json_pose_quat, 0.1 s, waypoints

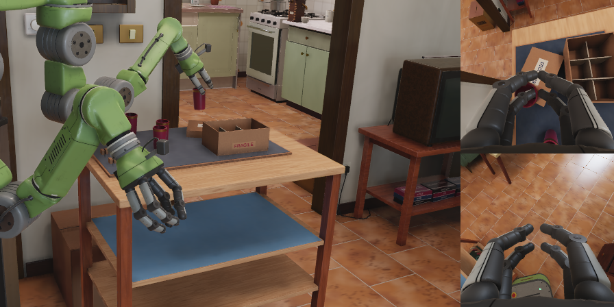R 513 -208 143, 62 -10 -78, -20 -98 -2, 10, tips 18 -13 147, 18 13 146, -18 13 146, -18 -13 146. L 313 724 189, 36 49 -79, 59 -78 -21, 0, tips 18 7 146, 18 -6 146, -18 -7 147, -18 8 147. Base. Camera 824 -1128 618, -20 92 -33, 97 23 6
{"right": {"position": [0.513, -0.208, 0.143], "rotation": [0.022, 0.938, -0.097, 0.333], "gripper": 0.010, "thumb": [0.018, -0.013, 0.147], "index": [0.018, 0.013, 0.146], "middle": [-0.018, 0.013, 0.146], "ring": [-0.018, -0.013, 0.146]}, "left": {"position": [0.313, 0.724, 0.189], "rotation": [0.194, -0.908, -0.269, -0.257], "gripper": 0.000, "thumb": [0.018, 0.007, 0.146], "index": [0.018, -0.006, 0.146], "middle": [-0.018, -0.007, 0.147], "ring": [-0.018, 0.008, 0.147]}, "base": [0.000, 0.000, 0.000]}

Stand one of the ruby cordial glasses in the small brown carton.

{"right": {"gripper": 0.011, "thumb": [0.018, -0.013, 0.146], "index": [0.018, 0.013, 0.147], "middle": [-0.018, 0.013, 0.147], "ring": [-0.018, -0.013, 0.147]}, "left": {"position": [0.353, 0.717, 0.197], "rotation": [0.168, -0.928, -0.182, -0.280], "thumb": [0.018, 0.005, 0.145], "index": [0.018, -0.004, 0.145], "middle": [-0.018, -0.002, 0.144], "ring": [-0.018, 0.003, 0.145]}}
